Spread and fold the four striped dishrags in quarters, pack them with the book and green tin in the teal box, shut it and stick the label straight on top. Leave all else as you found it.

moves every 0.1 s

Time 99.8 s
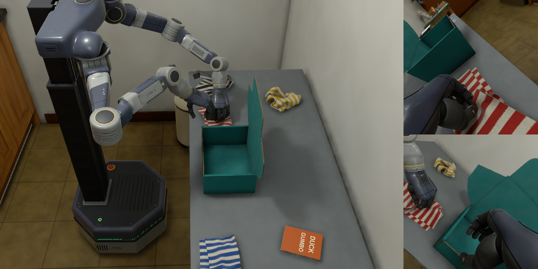C544 R497763552500600500598500520035t515522624i521571625m504571625r487572622l473574610e426714482 L515810602500600500498500600000t515455621i519442625m503443624r487447622l472446609e465744682

Li500522491r500501500
L499500501500500500500
L499499501t504471484m501510496
Lm501510496r500501500l501501500
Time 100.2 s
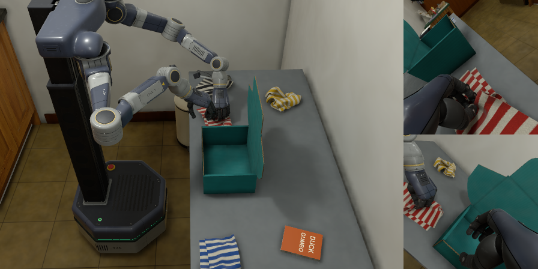C544 R498763552500600500598500520035t515522624i521571625m504571625r487572622l473574610e426714482 L515810602500600499498501600000t517454621i527444625m503445624r487448622l472446609e465744682

L498495501501499500500
L498489501t503471483i493520491m501510495r500502500l500502500
L499486501
L500485501i495521490
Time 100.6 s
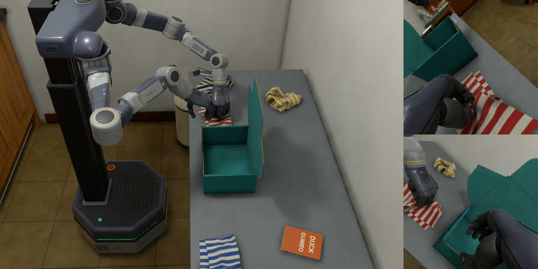C544 R497763552500600500598500520035t515522624i521571625m504571625r487572622l473574610e426714482 L515805602500600501497499600000t513453621i520442626m502444625r487450622l472448609e465742683

L499485500i499523490m502511495
L499485500
L499485499
L498485498t508471483i500524489
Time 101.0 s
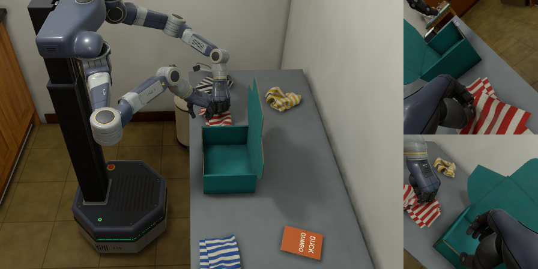C544 R497763552500600500598500520035t515522624i521571625m504571625r487572622l473574610e426714482 L515799601500600500497500600000t512453621i519442626m502444625r487450622l472448609e466740684

L498485498e505491500
L499486498r500501500e505490500
L499489498
L498492498
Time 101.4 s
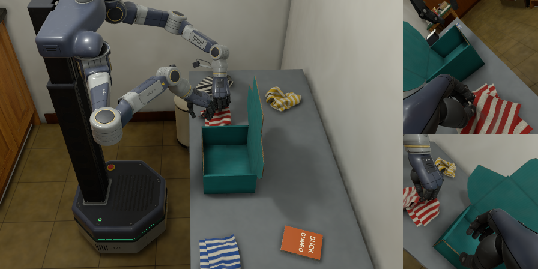C544 R497763552500600500598500520035t515522624i521571625m504571625r487572622l473574610e426714482 L515794600500600500497500600000t513453621i523443626m503443626r487451622l472448609e468737685

L499495499
hold
L499499500
hold
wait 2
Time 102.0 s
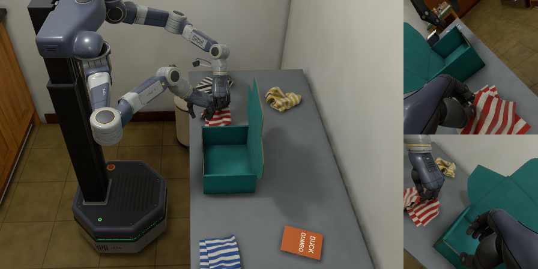C544 R497763552500600500598500520035t515522624i521571625m504571625r487572622l473574610e426714482 L515793600500600500497500600000t513453621i523443626m503443626r487451622l472448609e468736685

L499496501
L499492500
L499488499
L498485497500501500500
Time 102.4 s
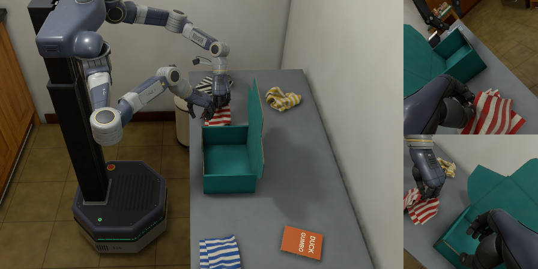C544 R497763552500600500598500520035t515522624i521571625m504571625r487572622l473574610e426714482 L515789599500600500497500600000t513453621i523443626m503443626r487451622l472448609e468735685

L498482495
L499481494
L499481493
L499482492e506489495
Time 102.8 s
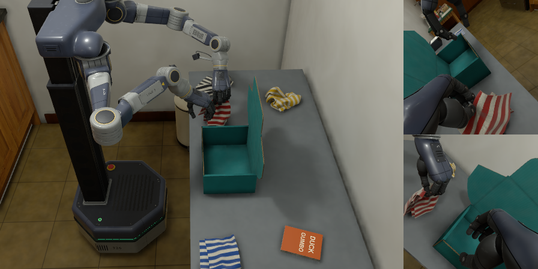C544 R497763552500600500598500520035t515522624i521571625m504571625r487572622l473574610e426714482 L515781596500600500498500600000t513453621i523443626m503443626r487451622l472448609e470731684

L498484490e506489494
L498485488e506491492
L498486485e506493489
L499487484e506493487
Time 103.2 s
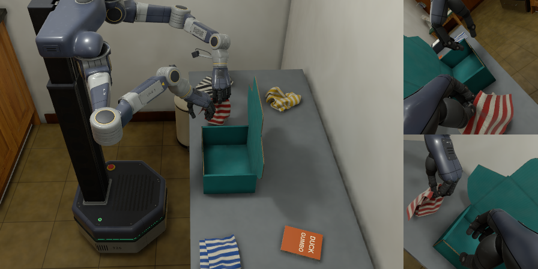C544 R497763552500600500598500520035t515522624i521571625m504571625r487572622l473574610e426714482 L514775590500600500498500600000t513453621i523443626m503443626r487451622l472448609e473727680

L499490483e505494487
L499493482e505495485
L499497482e505496484
L499500482
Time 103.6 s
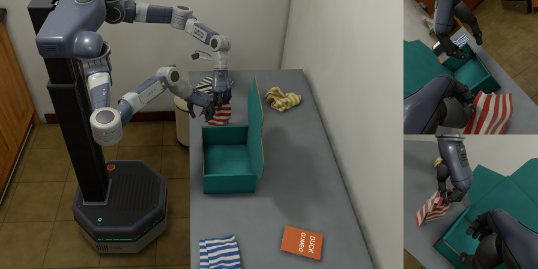C544 R497763552500600500598500520035t515522624i521571625m504571625r487572622l473574610e426714482 L514773582500600501498499600000t513453621i523443626m503443626r487451622l472448609e475724674

L500502484
L500502486499500499500
L499503489
L499502493
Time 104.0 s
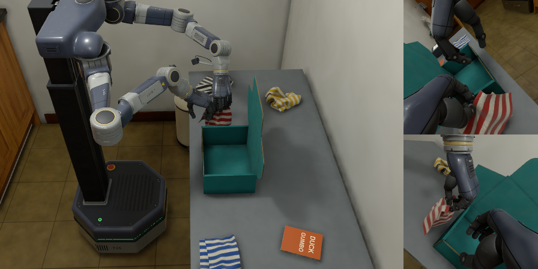C544 R497763552500600500598500520035t515522624i521571625m504571625r487572622l473574610e426714482 L515774575500600500498500600000t513453621i523443626m503443626r487451622l472448609e476725668

L499501497
hold
hold
hold
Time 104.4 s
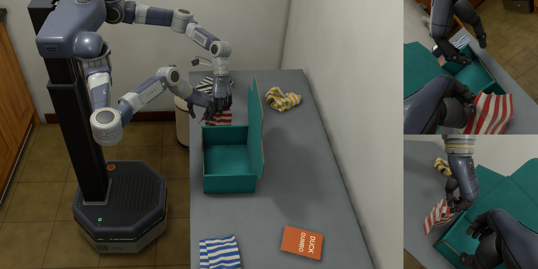C544 R497763552500600500598500520035t515522624i521571625m504571625r487572622l473574610e426714482 L515774575500600500498500600000t513453621i523443626m503443626r487451622l472448609e476725667

hold
hold
hold
hold
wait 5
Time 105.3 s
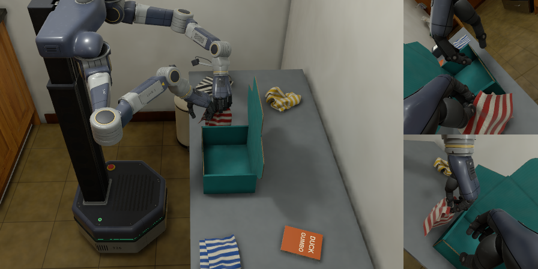C544 R497763552500600500598500520035t515522624i521571625m504571625r487572622l473574610e426714482 L515774575500600500498500600000t513453621i523443626m503443626r487451622l472448609e476725667

L499500502498500500500
L499501502495500500500
L499503503493500500500
L499505505491500500500
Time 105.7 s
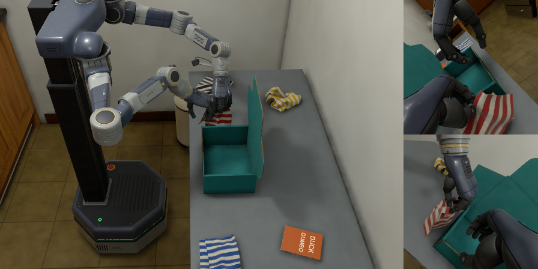C544 R497763552500600500598500520035t515522624i521571625m504571625r487572622l473574610e426714482 L515775575500600492498508600000t513453621i523443626m503443626r487451622l472448609e475728669

L500507506489500500500
L500508507488500500500
L499509508489500500500
L499511510491500499500e488518511
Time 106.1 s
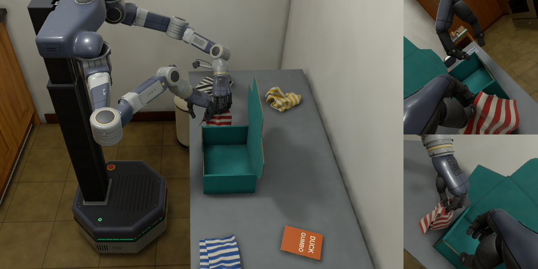C544 R497763552500600500598500520035t515522624i521571625m504571625r487572622l473574610e426714482 L515779577500597475498525597000t513453621i523443626m503443626r487451622l472448609e470738675

L500512512492500499500
L499512514493500500500
L499512515494500500500
L499512516495500500500
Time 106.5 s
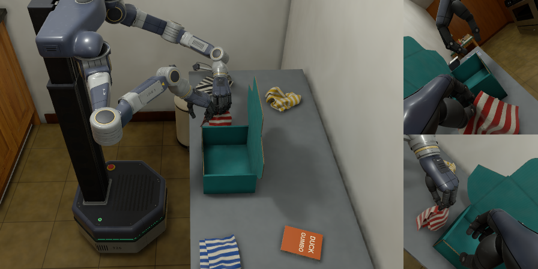C544 R497763552500600500598500520035t515522624i521571625m504571625r487572622l473574610e426714482 L515785583501594465498535594000t513453621i523443626m503443626r487451622l472448609e464746680

L500513517496500500500
L500512516496500500500
L499511516497500500500
L499510516498500500500
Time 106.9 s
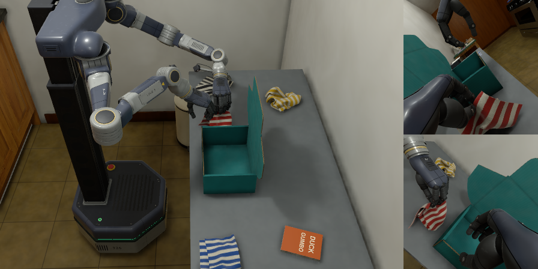C544 R497763552500600500598500520035t515522624i521571625m504571625r487572622l473574610e426714482 L516790590501592461498539592000t513453621i523443626m503443626r487451622l472448609e459751682

L499510516498500500500
L500510516498500500500e494504505
L500510516498500500500e495503505
L499510516
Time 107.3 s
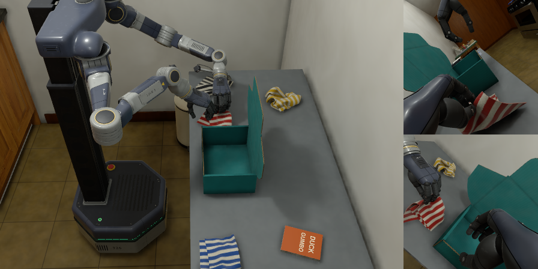C544 R497763552500600500598500520035t515522624i521571625m504571625r487572622l473574610e426714482 L516795596501591458498542591000t513453621i523443626m503443626r487451622l472448609e456754685

L499510515
L500510515
L499510515
L499510515
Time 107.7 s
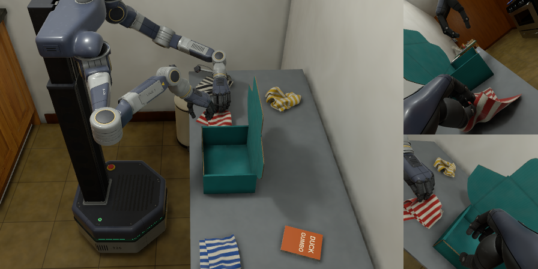C544 R497763552500600500598500520035t515522624i521571625m504571625r487572622l473574610e426714482 L516800603501591458498542591000t513453621i523443626m503443626r487451622l472448609e453756686

L500510516
L499510515
L499509513
L498507512
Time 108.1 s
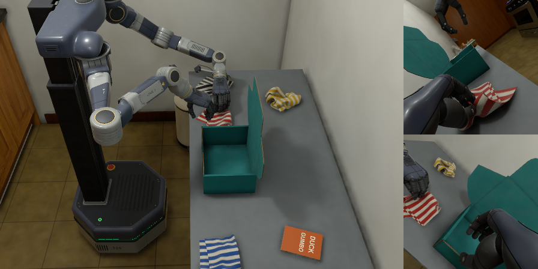C544 R497763552500600500598500520035t515522624i521571625m504571625r487572622l473574610e426714482 L516804609501591458498542591000t513453621i523443626m503443626r487451622l472448609e451757687

L498506511
L499506509
L499504506
L499502504
